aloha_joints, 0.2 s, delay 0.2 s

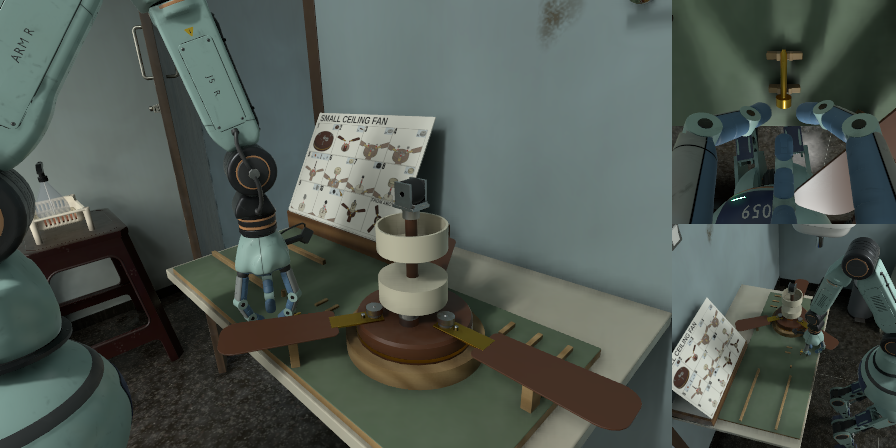R joints 21 19 137 12 16 100, 275 -120 818, -1 0 -100, -67 -74 1, 27, tips 0 -22 147, 19 11 147, -19 11 146. Torso joints 239. Base. Camera -122 -612 1198, 72 60 -35, 61 -79 -8
[0.370, 0.338, 2.396, 0.211, 0.271, 1.738, 0.19, 0.000, -0.022, 0.147, 0.019, 0.011, 0.147, -0.019, 0.011, 0.146, 0.239, 0.000, 0.000, 0.000]

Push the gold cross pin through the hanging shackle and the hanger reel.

[0.367, 0.403, 2.395, 0.274, 0.207, 1.675, 0.19, 0.000, -0.021, 0.146, 0.019, 0.011, 0.147, -0.019, 0.010, 0.147, 0.239, 0.000, 0.000, 0.000]
